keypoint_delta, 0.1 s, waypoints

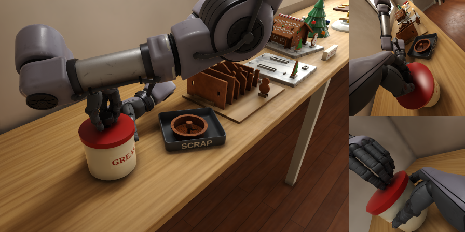R -160 434 551, -7 28 -96, -100 -1 7, 96, tips 15 -14 122, 26 105 125, 5 104 126, -15 100 122, -39 99 105. L -159 365 521, -1 100 0, -47 -1 -88, 25, tips 16 -27 124, 22 -67 125, 5 -66 126, -12 -60 122, -31 -62 109. Base. Camera 1321, 0 56 83, 100 1 0

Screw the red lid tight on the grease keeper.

R499500499496499502510500499t501517504i500490503m500495501r500498500l500500500 L500500502507500513493500487t500484495i500508498m500505499r500500500l500500500 B500500500
